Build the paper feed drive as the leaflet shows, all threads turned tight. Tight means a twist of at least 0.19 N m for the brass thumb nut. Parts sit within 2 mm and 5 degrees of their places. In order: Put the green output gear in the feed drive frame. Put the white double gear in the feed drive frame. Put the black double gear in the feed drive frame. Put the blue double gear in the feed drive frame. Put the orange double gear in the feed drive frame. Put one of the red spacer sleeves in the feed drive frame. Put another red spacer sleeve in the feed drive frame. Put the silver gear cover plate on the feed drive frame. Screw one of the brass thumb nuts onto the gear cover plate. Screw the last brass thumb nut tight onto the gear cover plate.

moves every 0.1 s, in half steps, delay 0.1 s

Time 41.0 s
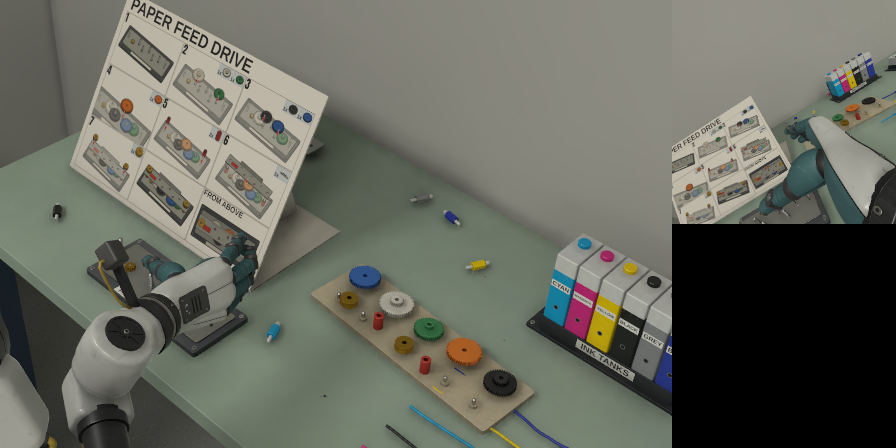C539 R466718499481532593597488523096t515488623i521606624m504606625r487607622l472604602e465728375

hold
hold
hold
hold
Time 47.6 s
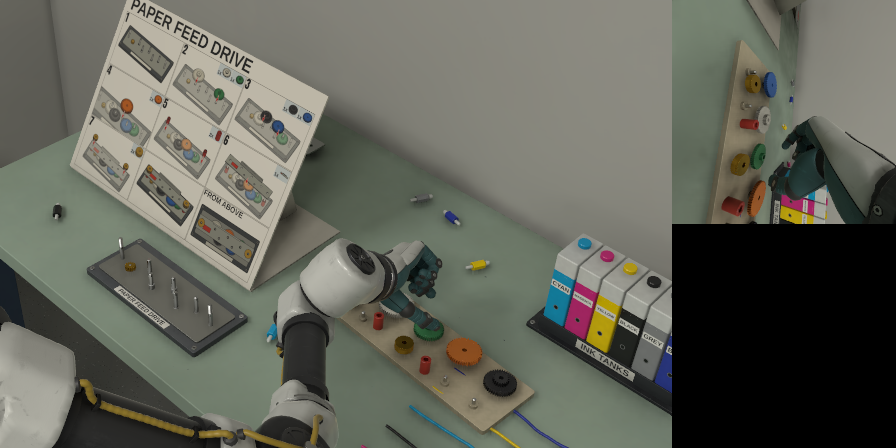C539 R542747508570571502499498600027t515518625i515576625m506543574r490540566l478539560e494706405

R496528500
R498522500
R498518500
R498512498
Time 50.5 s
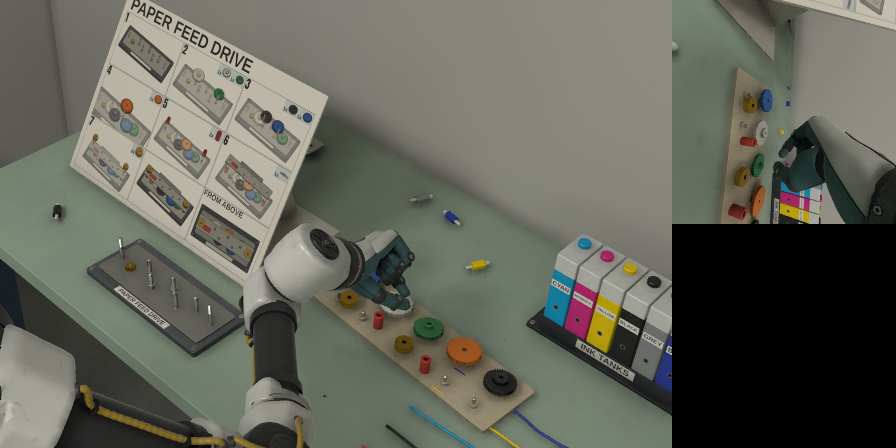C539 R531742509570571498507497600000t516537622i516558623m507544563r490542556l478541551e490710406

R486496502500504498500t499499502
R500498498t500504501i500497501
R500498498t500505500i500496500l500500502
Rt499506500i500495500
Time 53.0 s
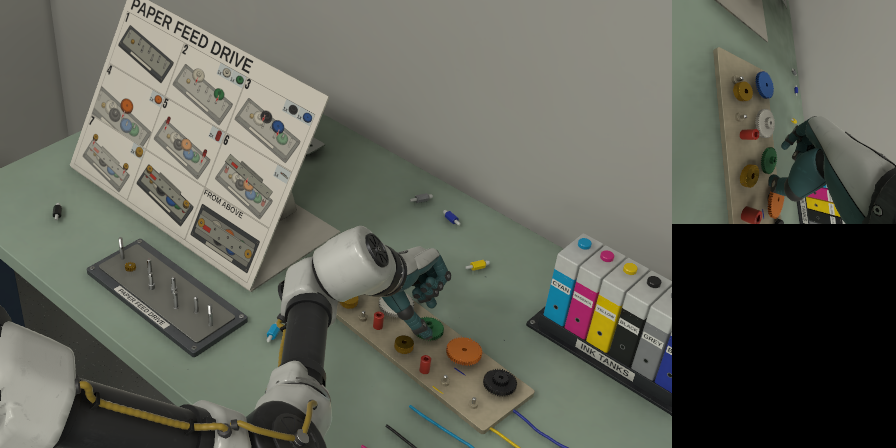C539 R542751509554584493516497599027t515517624i515576626m507543575r490540566l479539560e491708411

R498518498
R498510498
R498506498
R498502498
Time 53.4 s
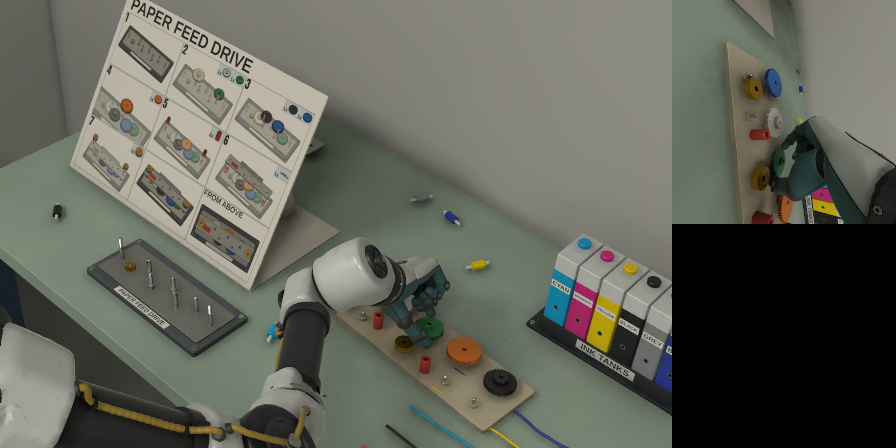C539 R542755509554584493516497599027t515517624i515576626m507543575r490540566l479539560e489710412

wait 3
R500500498
Rt501505501i500494500
R500502498
Ri500494499
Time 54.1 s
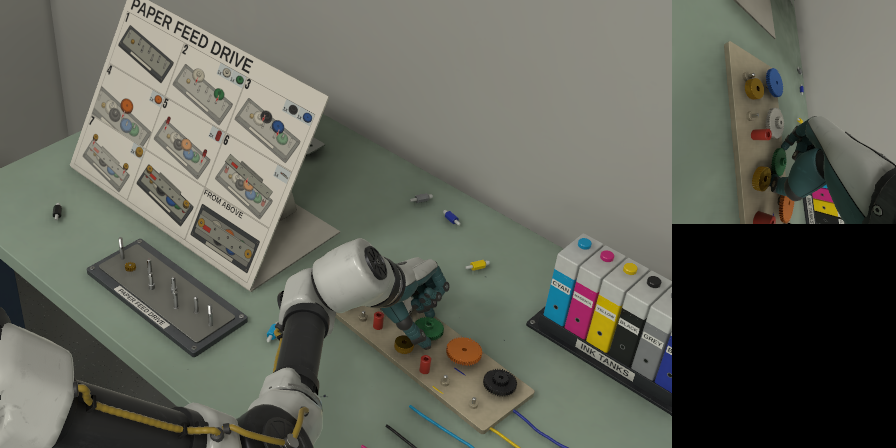C539 R542755509554584493516498599025t515518625i515573626m507543575r490540566l479539560e489710412

Rt501507500i500493500
Rt501503499i500498499
Rt502507499i501494499m500500499r500500499l500500499
Rt502512497i501490497m500500497r500500497l500500498
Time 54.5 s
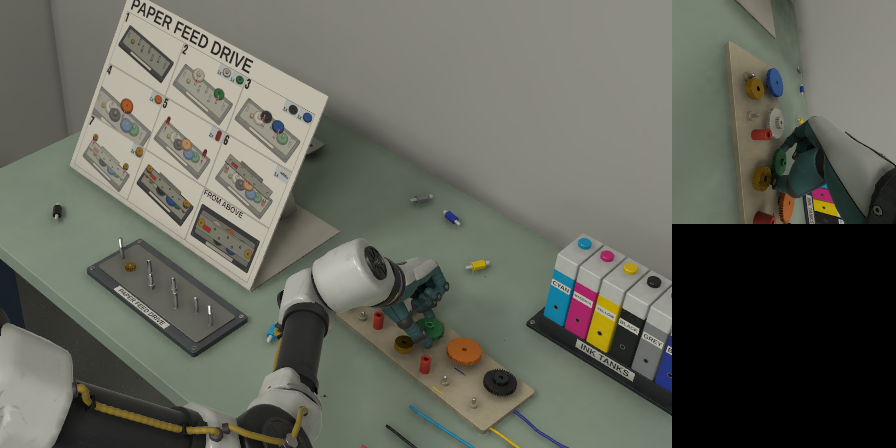C539 R542755509554584493516498599022t514520625i515571626m507543575r490540566l479539559e489710412

Rt502514497i501488497l501500497
Rm500500497r500500497l501501497
Rt503513498m500500497r500500497
Rm500500497r500500497l501501498
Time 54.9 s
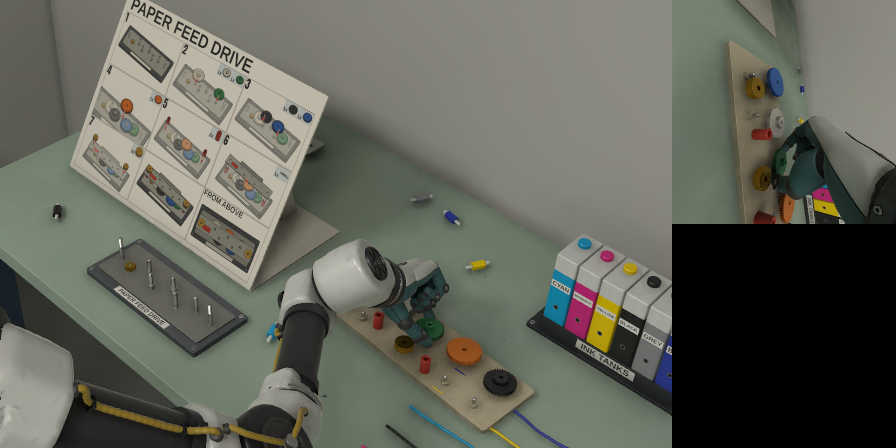C539 R542755509554584493516498599021t513521624i515570625m507544571r490540563l479540556e489710412

Rm500500497r500500497l500500498
hold
Rm500500497r500501497l500500498
R500490498
R500474498m500500497r500501498l500501498
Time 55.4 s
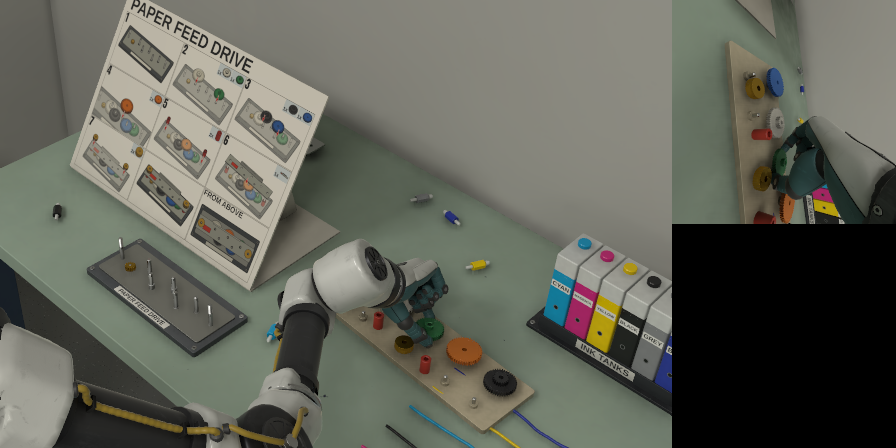C539 R542755509554584493516498599021t513521624i515570625m507544567r490540559l479540553e489710412

R486452500500504500500t502511498i501490498m500500497r499501498
R462432502500512500500t500507499i501493499m500501498l500501499
R434434506500520500500t500506499i501494499m500501500r500501500l500501500
R408454510500526500500i501493499m500500502r500501501l500500501
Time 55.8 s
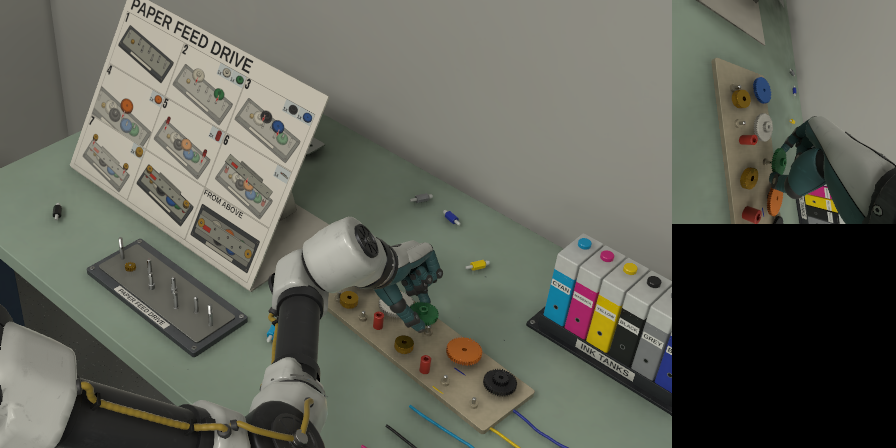C539 R538746509554584490521498598021t515521624i515570625m507544564r490541557l478541552e491708411

R392480510500530500500t500508499i501492499
R386490512500530500500t500509498i502491498m499500500
R386492512500530500500t500510498i502489498m500501499r500501499l501500499
R388492512500530500500t500511498i501488497m500501498
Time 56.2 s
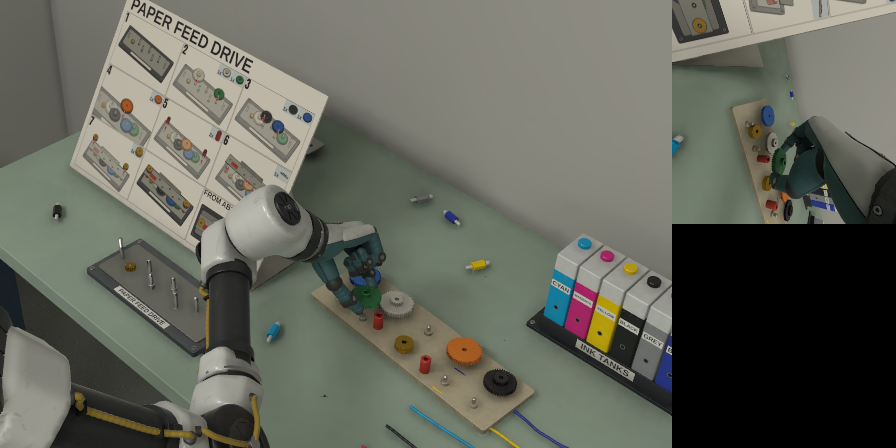C539 R517742511550584480540497592021t515521624i515570625m506544565r490542558l478541553e478718419

R388492510498530498500t500513498i501488497l500501499
R388492510498530498500r500500499
R386492510500530500500t500511498i501489498m500500499
R390492508500530500500t501513497i502488497
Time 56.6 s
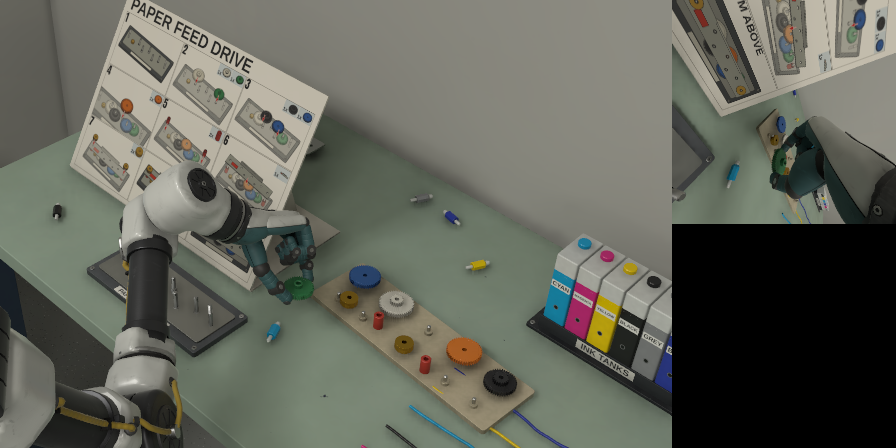C539 R494741513546584470558497581021t514521624i515570625m506545563r490543556l478542551e454725431

R392494508500530500500t500509498i501491498
R390494510500530500500t500507499i501492499m500500501
R398506508500526500500t501506499i501494499m500500502r500500501l501499501
R414528506498524500500t501508499i501492499
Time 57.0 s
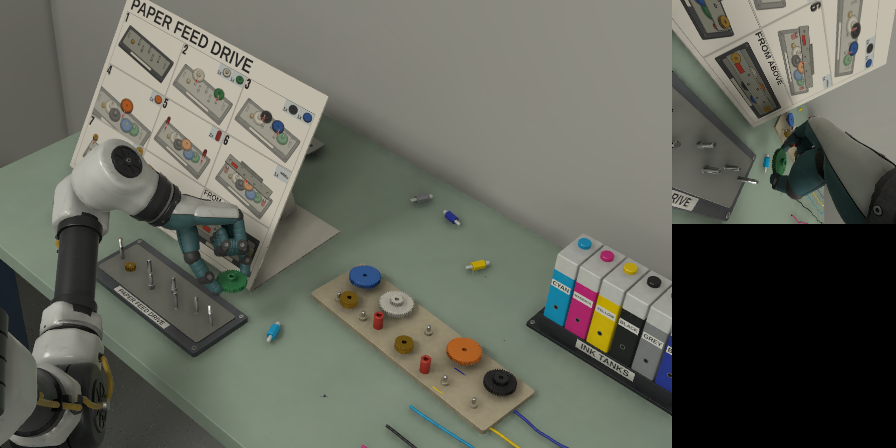C539 R472741515538584462574497567022t514521624i515570626m506545563r490543556l478542551e434724440

R442536502498518500500t501509499i501491498
R472520500t501510498i501490497m500500499
R492504498t500512498i501489497r500500499l500501499
Rt500508499i501493499
